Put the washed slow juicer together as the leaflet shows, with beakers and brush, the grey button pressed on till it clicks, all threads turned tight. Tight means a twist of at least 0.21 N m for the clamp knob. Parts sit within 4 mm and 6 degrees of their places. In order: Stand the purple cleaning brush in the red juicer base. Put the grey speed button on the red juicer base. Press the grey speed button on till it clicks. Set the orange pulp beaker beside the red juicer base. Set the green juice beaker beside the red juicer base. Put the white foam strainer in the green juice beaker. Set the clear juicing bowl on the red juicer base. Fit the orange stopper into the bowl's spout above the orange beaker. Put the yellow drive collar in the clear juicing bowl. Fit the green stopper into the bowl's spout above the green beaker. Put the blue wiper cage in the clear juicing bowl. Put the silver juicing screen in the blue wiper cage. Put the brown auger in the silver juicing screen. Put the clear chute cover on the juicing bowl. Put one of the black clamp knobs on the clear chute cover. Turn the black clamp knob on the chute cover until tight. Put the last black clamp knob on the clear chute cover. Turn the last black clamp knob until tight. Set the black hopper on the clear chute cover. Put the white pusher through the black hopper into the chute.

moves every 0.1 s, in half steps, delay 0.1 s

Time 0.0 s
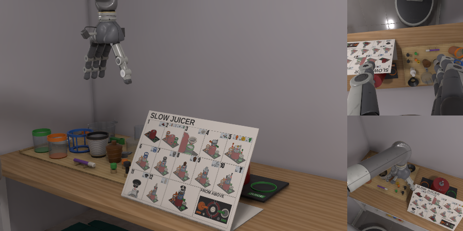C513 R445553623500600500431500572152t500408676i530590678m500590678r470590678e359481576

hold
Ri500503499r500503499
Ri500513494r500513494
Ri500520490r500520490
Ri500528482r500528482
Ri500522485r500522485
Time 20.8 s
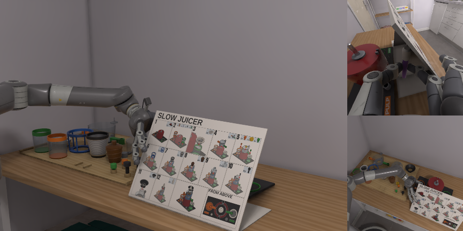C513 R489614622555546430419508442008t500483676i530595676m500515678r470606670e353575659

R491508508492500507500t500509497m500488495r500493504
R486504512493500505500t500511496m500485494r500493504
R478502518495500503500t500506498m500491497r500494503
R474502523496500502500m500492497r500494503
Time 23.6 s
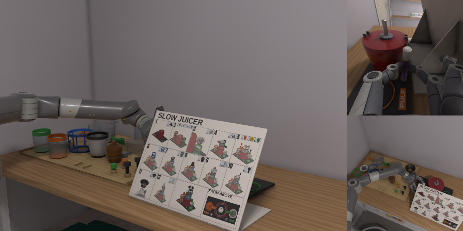C513 R503624638567538437432499427008t500484675i530595676m500515677r470595676e362585657

Rt500505498m500490496
R501500498
Rt500507498r500501500
Ri500500499m500489496
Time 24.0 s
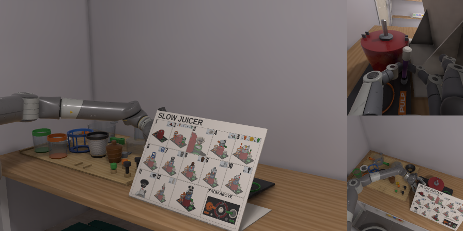C513 R504625637568538437433499426009t500483675i530594677m500515677r470594676e362585657

R498500499
Rt500507497
hold
R499500502
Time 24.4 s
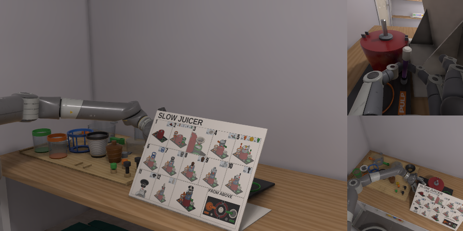C513 R504625637568538437433499426009t500483675i530594676m500515678r470595677e362585657

R499504502502500501500m500490496
R498508499t500506498
R500510497
R498510499
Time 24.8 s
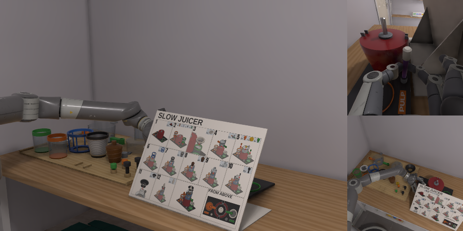C513 R503626637568539438433499426009t500483676i530594676m500515678r470595677e362586657

R500510500
R500510500
R500512500
R500512500
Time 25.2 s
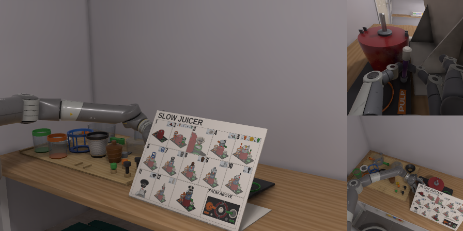C513 R503628637568539438433499426009t500483676i530594676m500515678r470595677e362587656

R500510500
R500510500
R500510500
R500510500
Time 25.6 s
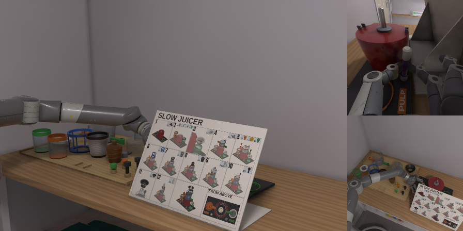C513 R503631637568539438432499426009t500483676i530594676m500515678r470595677e362588656

R500510500
R500510500
R500510500
R500510500
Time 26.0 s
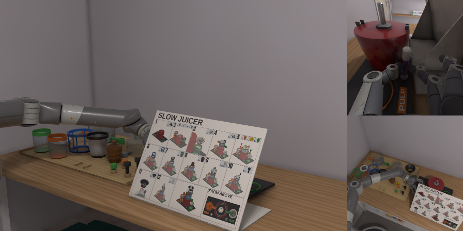C513 R503633638568539438433499426009t500483676i530594676m500515678r470595677e362590656

hold
Rt500507497i500501500m500489496
Rt500509496m500487494
Rt500511496m500484494
R500500500t500512495m500482492
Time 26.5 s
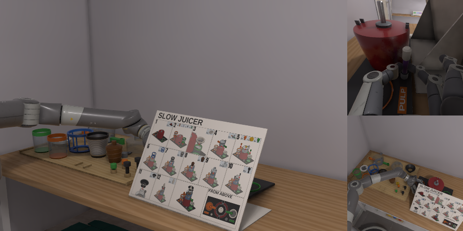C513 R503633638568539438433499426008t500483675i530595676m500515677r470595677e362590656

hold
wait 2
Rt500510496m500484493
Rt500504499m500493498
Rt500499500m500501500
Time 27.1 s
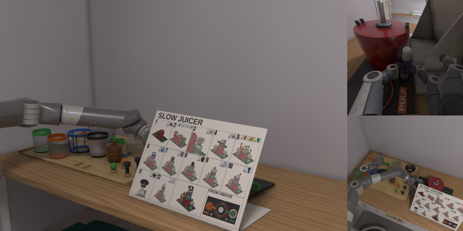C513 R503633638568539438433499426008t500484675i530595676m500515677r470595677e362590656

Rt500498500m500502500
Rt500497500m500503500
Rt500496500m500503500
Rt500492500i500512494m500507500r500512493
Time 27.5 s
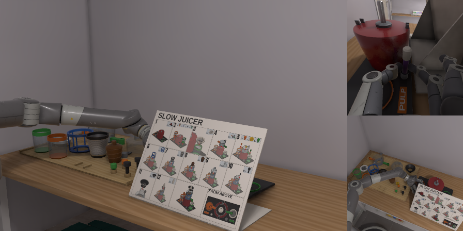C513 R503633638568539438433499426014t500480676i530595676m500518678r470595677e362590656

Ri500520489m500506500r500519490
Ri500520488r500520488
Ri500517488r500517488
Ri500512491r500507495
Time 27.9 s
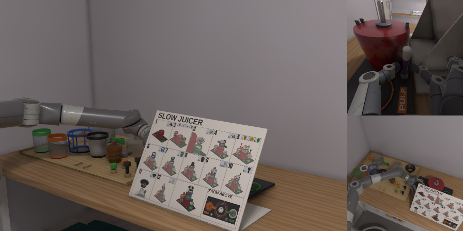C513 R503633638568539438433499426027t500474676i530616664m500524678r470614666e362590656

Rr500507495
Ri500504496
Rr500505495
Ri500501499r500505496
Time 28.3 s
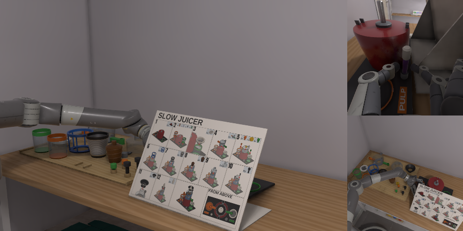C513 R503633638568539438433499426027t500474676i530621660m500524678r470619662e362590656

Ri500503497
Ri500503497
Ri500505496r500505496
Ri500503497
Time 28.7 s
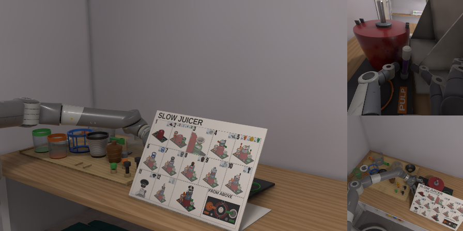C513 R503633638568539438433499426027t500474676i530620661m500524678r470622659e362590656

R496496505502500501500
R487488513505500504500i500505496r500501499
R475474526507500508500i500503497
R462460539510500513500
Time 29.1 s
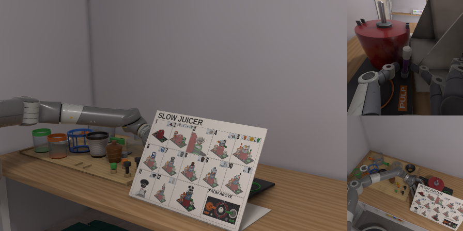C513 R501632639567542438433499426027t500474676i530621660m500524678r470625657e360585657

R446448549515496517500i500504496
R431440555517488521500i500503497
R428440553517468524500i500503497e418390504
R434446542516450525500i500503497e407384493
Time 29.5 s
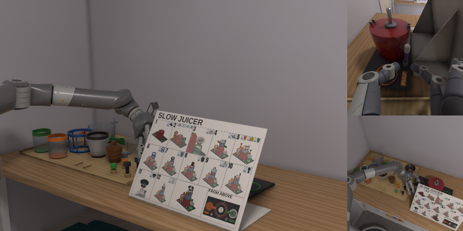C513 R487619653566559453443498418027t500474676i530619662m500524678r470625657e347564659

R441454533513442525500i500503497e420378478
R445458531510442526500i500503497e449370465
R448460530507444526500i500506494e473370453
R450460532506444528500e493374444
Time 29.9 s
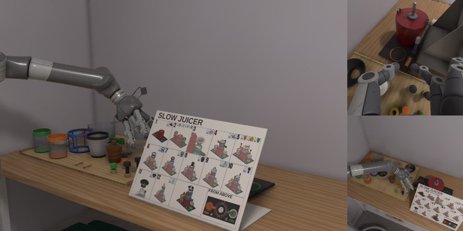C513 R476611660567573484478499402027t500473676i530617663m500524678r470625657e334537652

R450464532502442530500e509388441
R452470531498440529500e524396437
R454478533496440528500e540402430
R454486533493438525500e552414431
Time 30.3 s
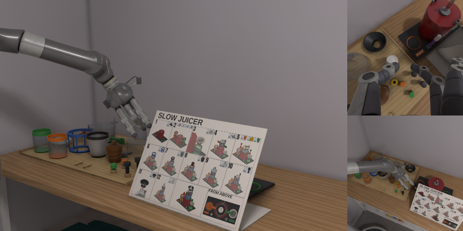C513 R464604668551585511523499403027t500473676i530619662m500524678r470625657e338513638

R454494530490434525500e557436440
R454504533487434523500
R455512531484434520500
R457516532484434518500
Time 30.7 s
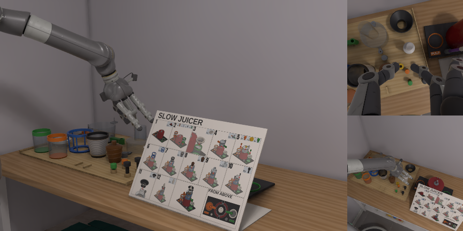C513 R452604676523595523571499430027t500473676i530619662m500524678r470625657e349504628

R458520531482434516500
R455520531480434512500
R455520531478434508500
R458520531478438506500
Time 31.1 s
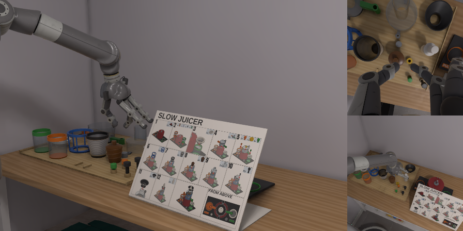C513 R441608683505599515596499474027t500473676i530619662m500524678r470625657e357505628

R463518527481446505500
R471514521485458503500
R476510514489468501500
R481508511493478499500
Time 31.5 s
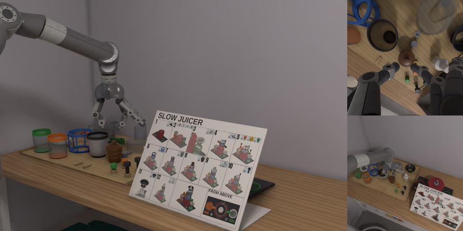C513 R435611687500600504600500505027t500473676i530619662m500524678r470625657e358509632

R488504509496484499500
R493502505497490500500
hold
hold
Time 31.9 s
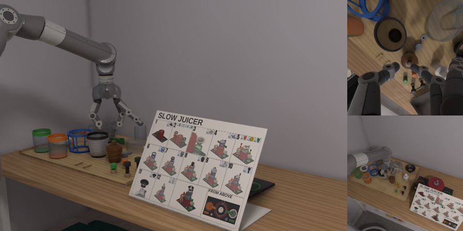C513 R433612688500600501599500516027t500473676i530619662m500524678r470625657e358510633

hold
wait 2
R500494500e493498505
R500482500e493486505
R500470500e498472503
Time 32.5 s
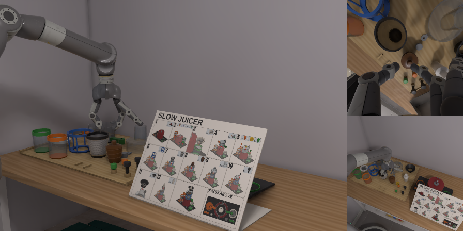C513 R433611688500600501599500516027t500473676i530619662m500524678r470625657e357509633

R501460498e500462500
R501452498e500456497
R500448500e500456497
R500454500e501458498
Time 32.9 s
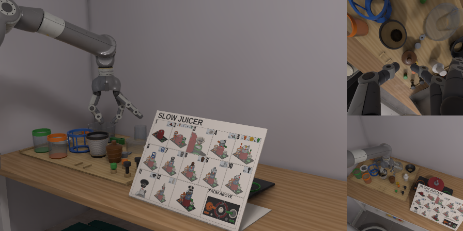C513 R433602688500600501599500516027t500473676i530619662m500524678r470625657e357500633

R500460500e500460500
R500460500e500460500
R500462500e500462500
R500462500e500462500
